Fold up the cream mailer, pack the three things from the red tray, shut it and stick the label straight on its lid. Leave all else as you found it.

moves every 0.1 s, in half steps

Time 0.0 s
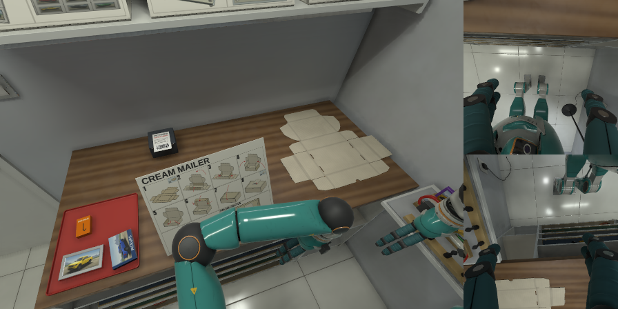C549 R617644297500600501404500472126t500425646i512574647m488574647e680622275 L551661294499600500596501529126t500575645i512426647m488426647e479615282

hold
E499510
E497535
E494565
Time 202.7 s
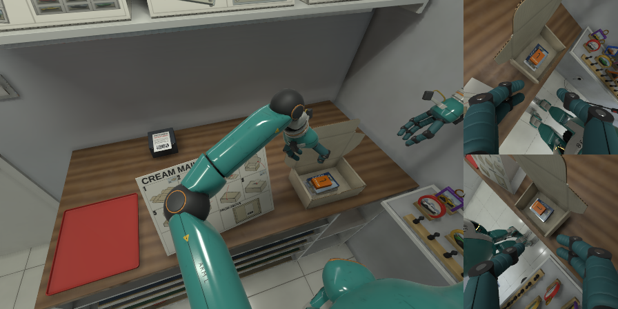C549 R644620368452587490541533585050t500466646i512533647m488533647e688586303 L555619347547587512575468442051t500534645i512466646m488466646e475599297

hold
hold
hold
hold
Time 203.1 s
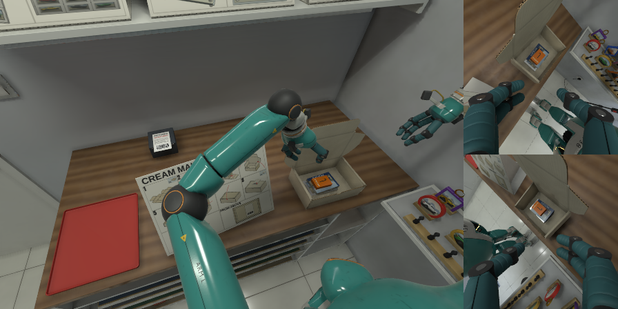C549 R643620368452587490541533585050t500466646i512533647m488533647e688586303 L554619347547587512575467442051t500534645i512466646m488466646e475599297

hold
hold
R490506534500498500500 L494508532500498500500
R482512570500496500500 L487516565500496500500
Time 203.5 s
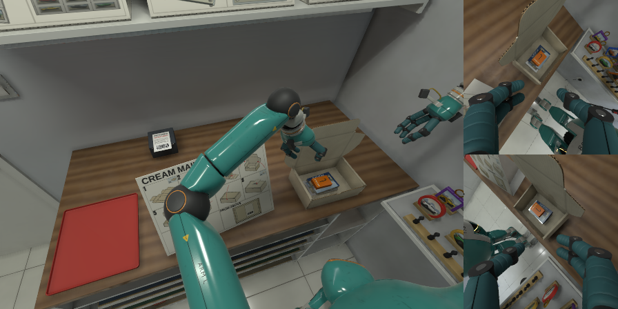C549 R642620372452587489540533586050t500466646i512533647m488533647e686586306 L554620352547587513575467443051t500534645i512466646m488466646e476599297

R477518585 L484520580498494500500
R476518584500496498500 L484518578
R477516577500496498500 L488522569500496500500
R477520573 L493528562500496500500
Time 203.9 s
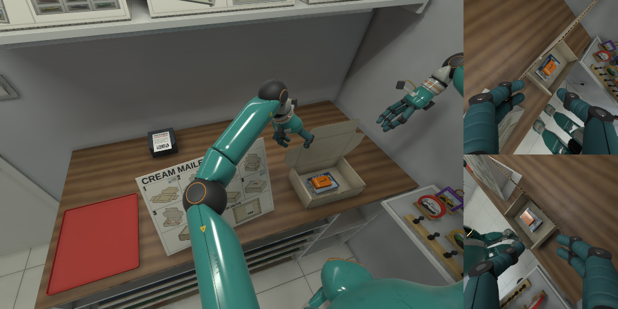C549 R637624390452587487538534586050t500466646i512533647m488533647e670591324 L551625368547587513577466446051t500534645i512466646m488466646e485599301

R474532558 L499534553
R471542540 L505542542
R476548523 L511546526502498502500
R477550510 L515546516
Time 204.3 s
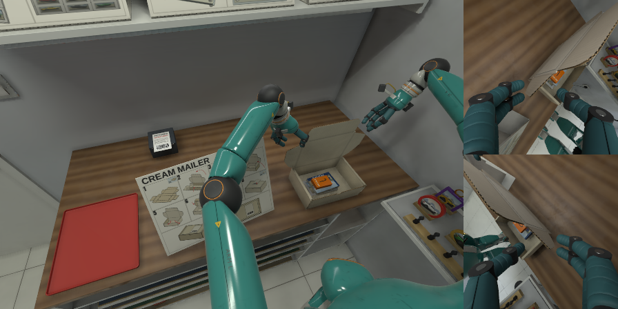C549 R631634398453587487538534586050t500466646i512533647m488533647e658595332 L552634376547587513578467446051t500534645i512466646m488466646e493601303

R480550502 L518546509
R481552497 L518548507
R483550495500500500500 L517550505
R483546495500502500500 L517546503500498500500
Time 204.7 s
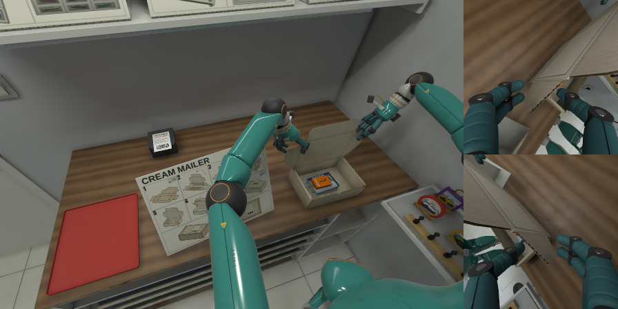C549 R627645397453587487538533586050t500466646i512533647m488533647e661600331 L556644378547587514578467446051t500534645i512466646m488466646e496606304

R485528495497514496500 L514526501494486501500
R491510496492528491500 L510508500489472504500
R495500495492534489500 L506498499487466506500
R495498495492534489500e518482487 L506500499487464506500
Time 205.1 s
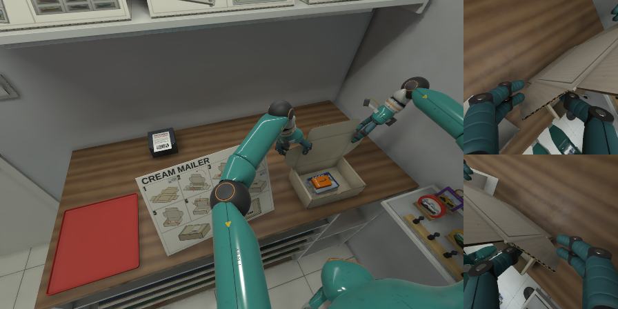C549 R625647396457590492557534575050t500466646i512533647m488533647e665601328 L558646378541590516588466466051t500534645i512466646m488466646e498607304

R495500495490534488500 L508500499487464506500
R495498495490536490500 L508498499487466504500
R497502492490536492500 L507502495486466502500
R500498490490536492500 L504500491488464502500
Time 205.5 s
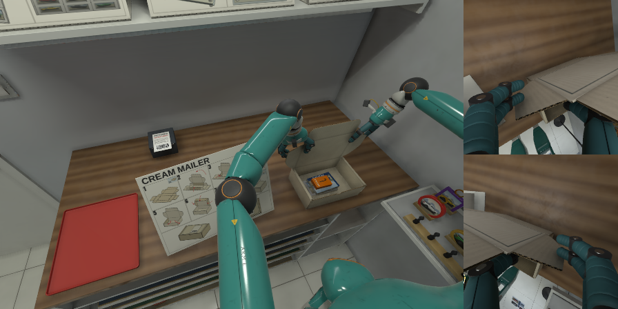C549 R624647395463593497577533555050t500466646i512533647m488533647e668598326 L559646377534593516594467494051t500534645i512466646m488466646e501604305

R500498488489534494500 L506498489488464500500
R500498488489536494500 L506498491488464500500m500502500
R498500488487536494500 L508498490487464498500
R498500486487536496500 L510500490487464498500m500503500
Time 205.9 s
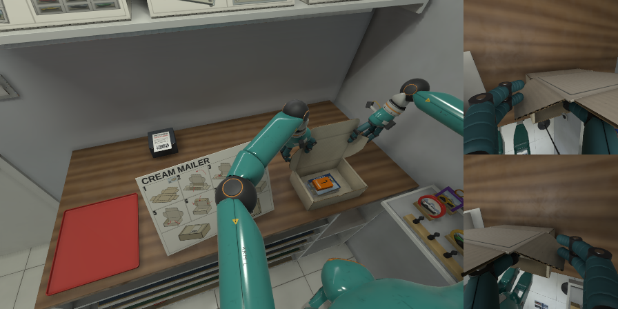C549 R624647392466594498590533529050t500467645i512533647m488535647e671596324 L560646375530594517592467522050t500533645i512466646m488465647e501603305

R496500487487536496500 L513500492487464496500t500501501
R491500485487536498500m500498500 L515500491487464496500t500502501m500504500
R489500486487536498500t500498500 L517500493489464496500
R489500486488532500500t500503500i500496500m500499500 L519500493489468496500t500498500i500504500m500501500
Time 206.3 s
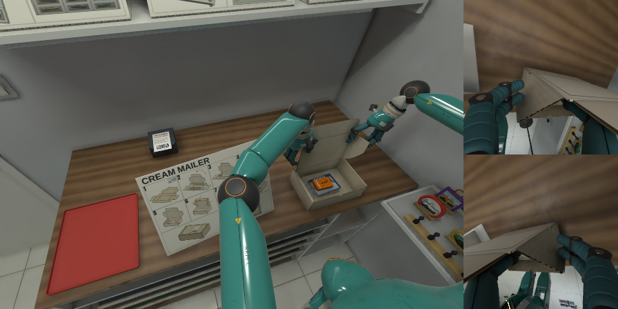C549 R623647389468595499595532502051t500466645i512533647m488535647e673594322 L563646373528595516581468548050t500533646i512466646m488466647e502603305

R490500488492516499500t500512497i500491498m500490498 L517500493493486495500t500493499i500505500m500506499
R494500489498496500500t500525492i500481495m500480495 L513500494498504498500t500480494i500514497m500516496
R494500491500486500500t500532487i500476492m500472492 L509500494500512500500t500470488i500522493m500525493
R496500491500486500500t500523490i500482494 L509498494500514500500t500473488i500522493m500526492
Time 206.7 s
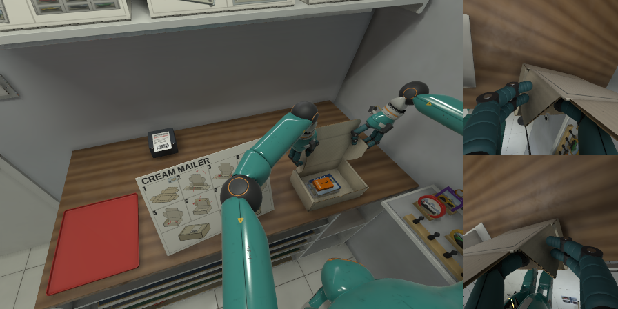C549 R622647387468595496595532503007t500493637i512512641m488521644e673594322 L566647372529595514582468547012t500509638i512484642m488478644e504603305

R494500491500486500500t500517493i500483495m500476493 L509500494500516498500t500479491i500520494m500526492
R496500491500484500500t500512496i500489498m500479494 L507500495500516500500t500485494i500514496m500522493
R496502491500484502500t500514495i500488497m500480494 L507500495500514500500t500486494i500511497m500521493
R496502491500486502500t500516493i500486495 L509498494502512498500t500485493i500514496m500518494
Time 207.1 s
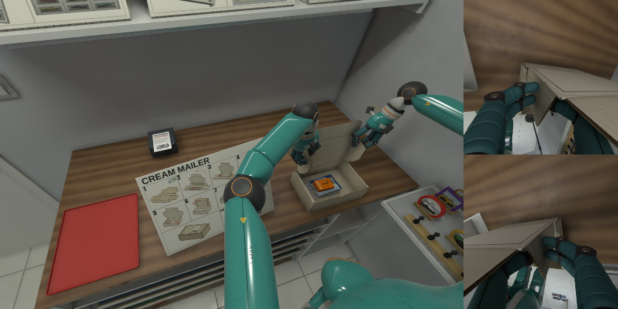C549 R621647385469595493594532514000t500494639i512510642m488514644e673595322 L567647370530595510587468538000t500505639i512490642m488486643e506603305

Rt500513494i500487495m500487495 L507498495502508498500t500487494i500513496m500514496
Rt500508496i500490497m500491497 Lt500490496i500510497m500509498
Rt500503499i500494499m500496499 Lt500495498i500506498m500505499
Rt500504499i500492498m500495499 Lt500494497i500508497
Rt500513493i500485494m500487495 Lt500485491i500516493m500514494
Rt500519488i500481491m500482492 Lt500482488i500519491m500517492
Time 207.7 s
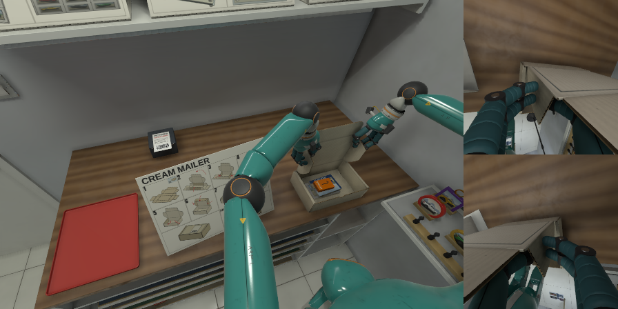C549 R621647385469595493593532516001t500494641i512510643m488514645e673595322 L567647370531595510588468536000t500505640i512489643m488486645e505603305

Rt500520487i500479490m500480492 Lt500480487i500521490m500519492
Rt500520487i500479490
Rt500521487m500482493 Li500521490m500518493
Rm500483493 Lt500480487
hold
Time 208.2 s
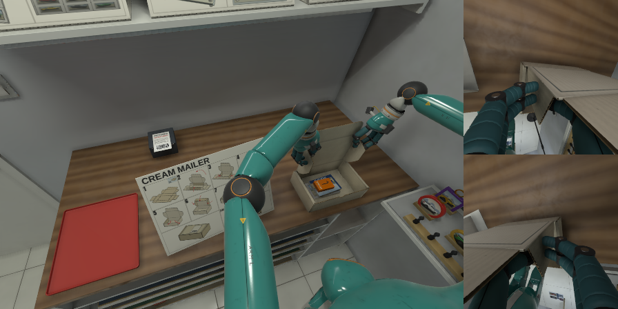C549 R621647385469595493594532516000t500495641i512510643m488512645e673595322 L567647370530595510588468536000t500505641i512490643m488487645e506603305

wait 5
Ri500478489
hold
hold
R501506486510504508500 L508504488512494500500i500522489m500517493
R507510470521508515500 L512506476524490500500e438518495
R510514464525508516500m500484493 L514510467530492499500
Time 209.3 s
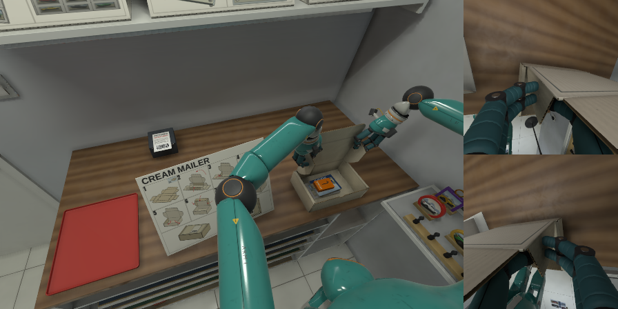C549 R622648382465594501593534516000t500494641i512510643m488512645e679594317 L568647368529594519587466536000t500505641i512489643m488488645e499604305

R510516466523504516500 L512512467530494499500
R510518468523500516500 L513514469529498501500
R510522468523500516500 L513516469529500501500t500479485m500516493
R509524470523498516500 L513520469529502501500
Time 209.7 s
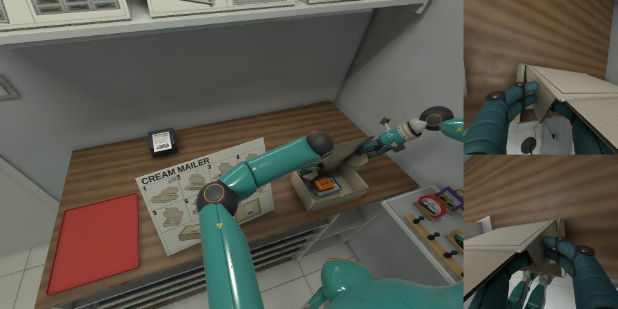C549 R624650376456588519589540522000t500494641i512509643m488512645e690590302 L570650361526588540587460530000t500505641i512490643m488488645e490606303

R509526470523498514500 L511522472529504501500
R509530472525498514500t500522485m500485494 L511524474529504501500
R508532474525498514500 L511528474529504501500
R508536476523496514500 L512530476529504501500
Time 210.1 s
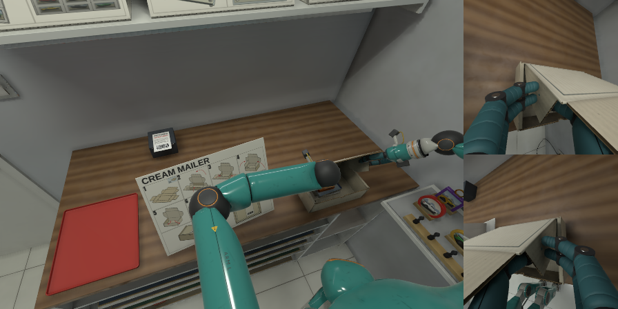C549 R625655370448578535585542532000t500494642i512509643m488512645e695585291 L571654356524578558588458520000t500506641i512490643m488488645e486610302

R508536478523496514500 L510530478526506499500
R507534482521496513500 L509528480524506500500t500477484m500515494
R504532487516496511500 L507528484522504500500
R506528491514498508500 L508524488516504499500
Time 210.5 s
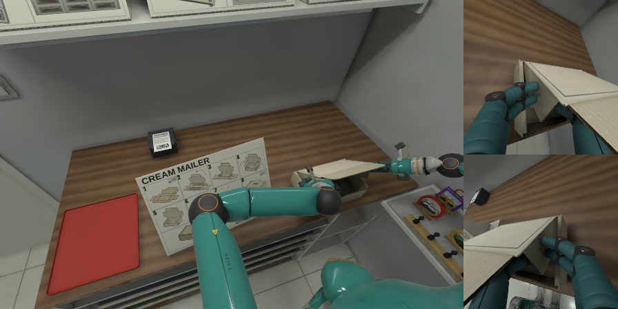C549 R626660366440565546580544542001t500493642i512509643m488512645e696583286 L573660352524565572590457509000t500506641i512490643m488488645e486616301

R504520497t500524483m500486494 L507514493508504499500
R502512502 Lm500513495
L504504499
hold
